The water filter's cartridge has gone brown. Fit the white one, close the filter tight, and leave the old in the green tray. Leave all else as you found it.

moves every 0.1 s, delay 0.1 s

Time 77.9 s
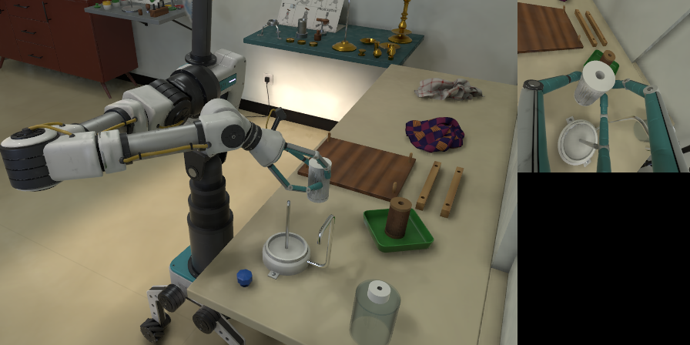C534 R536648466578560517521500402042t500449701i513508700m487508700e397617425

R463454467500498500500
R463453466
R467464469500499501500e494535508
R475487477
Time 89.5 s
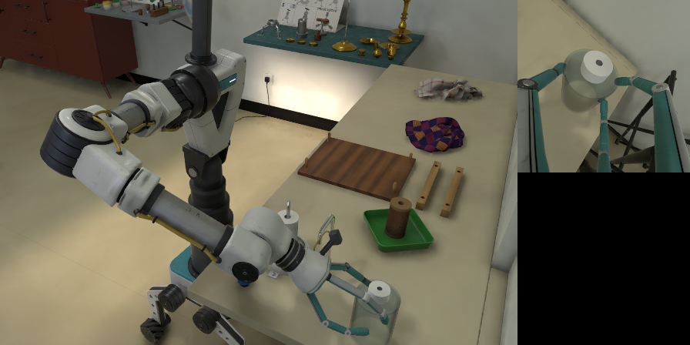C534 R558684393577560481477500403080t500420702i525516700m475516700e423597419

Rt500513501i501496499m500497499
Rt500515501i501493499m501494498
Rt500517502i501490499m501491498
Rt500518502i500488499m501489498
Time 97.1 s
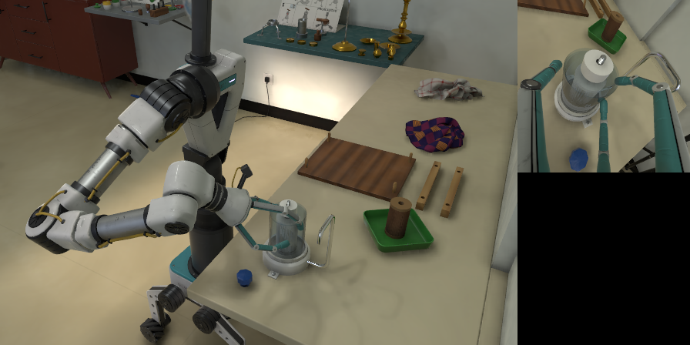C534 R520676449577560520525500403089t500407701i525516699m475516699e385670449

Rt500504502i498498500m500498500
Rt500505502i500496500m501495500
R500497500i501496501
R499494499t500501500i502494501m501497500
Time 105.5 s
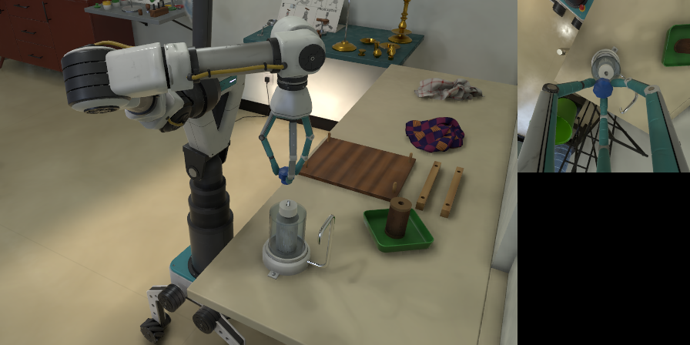C534 R518639456499600500593500463032t500476702i518511702m482511703e435573428

R502530504500479499500
R500531502500485499500
R499525501
R499514502500497500500
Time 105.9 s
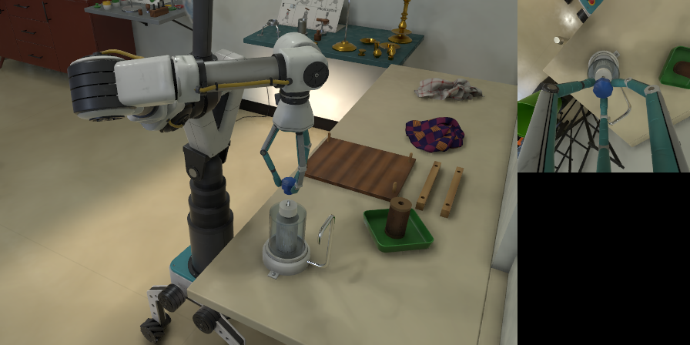C534 R519647456500600500598500481032t500476702i518511702m482511703e436576426

R500506502
hold
hold
hold
R499501501
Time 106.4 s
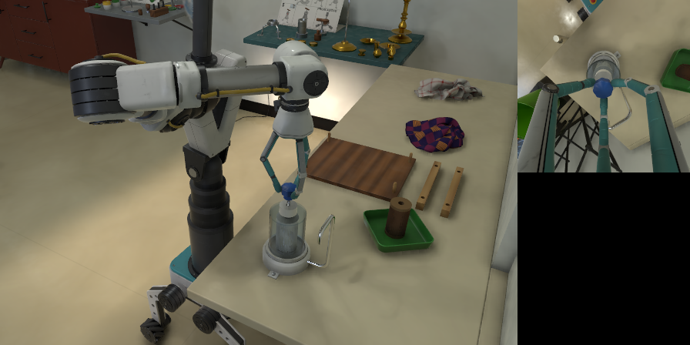C534 R519650456500600500598500482032t500476702i518511702m482511703e436577425

R499504501
R500507501
R500509501
R500509501
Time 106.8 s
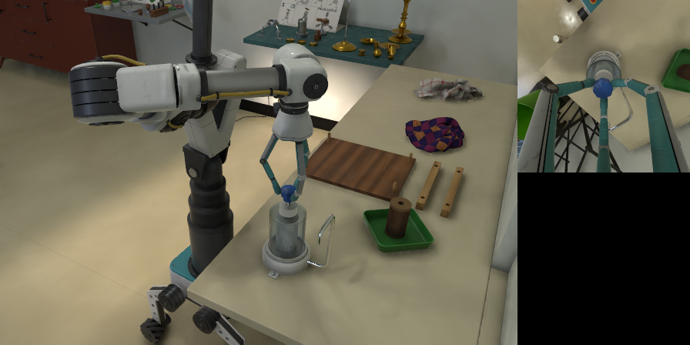C534 R519652456500600500598500482032t500476702i518511702m482511703e436577425

R500508501
R500505501
R500503502
hold
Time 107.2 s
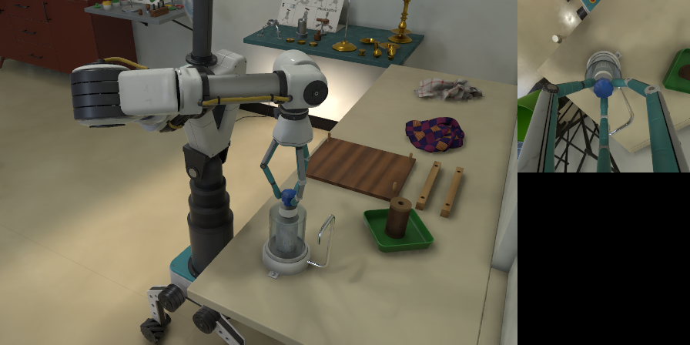C534 R519655456500600500598500482031t500477702i519511702m482511703e437578424

hold
R499500501500508500500
R499500501500519500500e497503498
R499500501500537500500
R499501501500552500500
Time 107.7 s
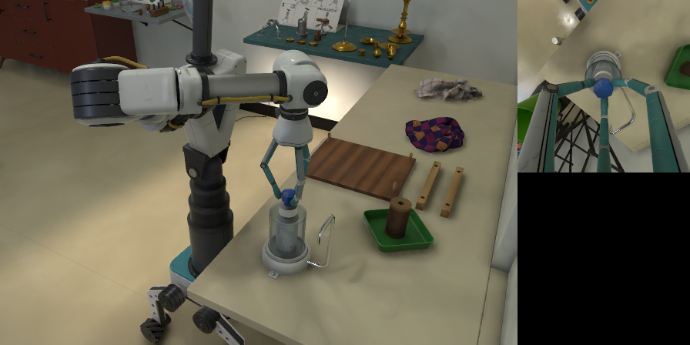C534 R519655456500600500596500471031t500477702i519511702m483512702e436578424

R499500501500563500500
R499500501500568500500
R499500501500570500500e495490506
R499500502500570500500
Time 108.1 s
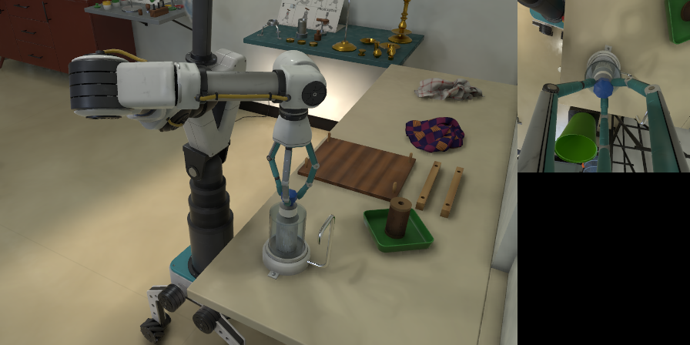C534 R519655456500600500554500416031t500477702i519511702m483512702e436573427

R499500502500570500500
R499500502500570500500
R499500502500570500500e496487510
R499500502499569500500
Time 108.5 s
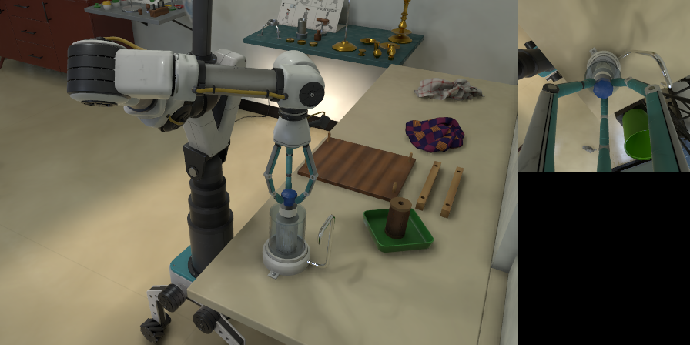C534 R519655456500600500476500403031t500477702i519511702m483512702e435568430

R499500502499569500500
R500500502499569500500
R500500502500570500500
R500500501500570500500e499484513
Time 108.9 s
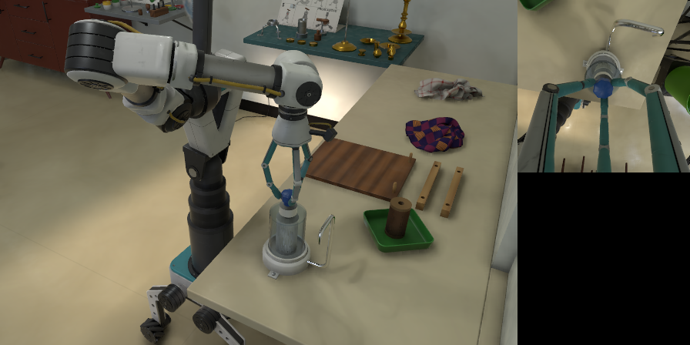C534 R519655457500600500414500449031t500476702i519511702m483511702e435561436

R500500501500570500500e499492507
R500500501499569500500e498498501
R500500501499569500500e499502498
R500500501499570500500e499502498
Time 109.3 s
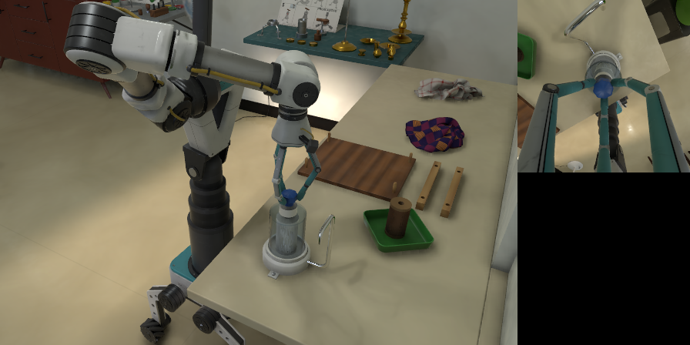C534 R519655457500600500401500517031t500477702i519511702m482511703e435559438

R500500501500570500500e499503497
R500500501500570500500e499503498
R500500501500569500500e500504497
R500500501500569500500e500503498
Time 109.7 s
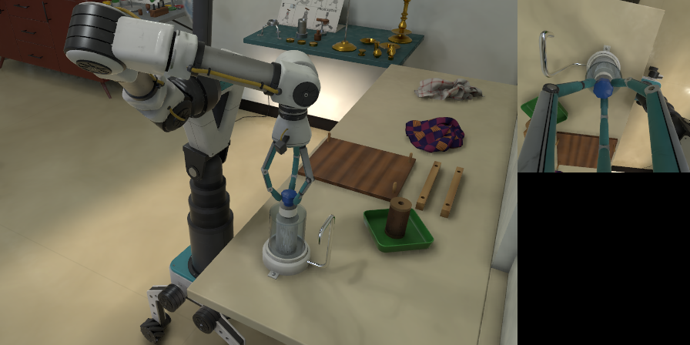C534 R519655457500600500444500583031t500477702i519511702m482512703e435559438

R500500501500570500500e500500500
R500500501500570500500e501501499
R500500501500570501500e501500500
R500500501500566501500e501503498
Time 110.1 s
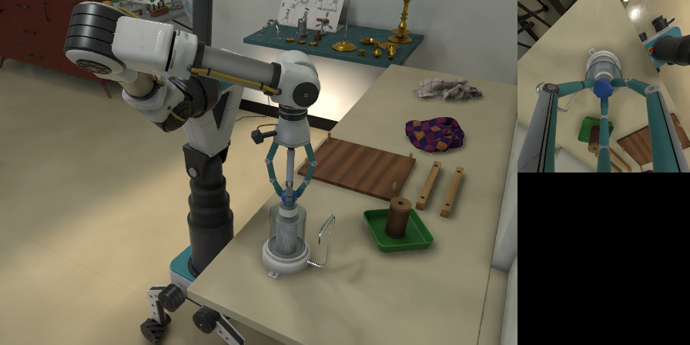C534 R519655457500600500530500595031t500477702i519511702m482512703e435559438

R500500501500547500500
hold
R499500501500509500500
hold
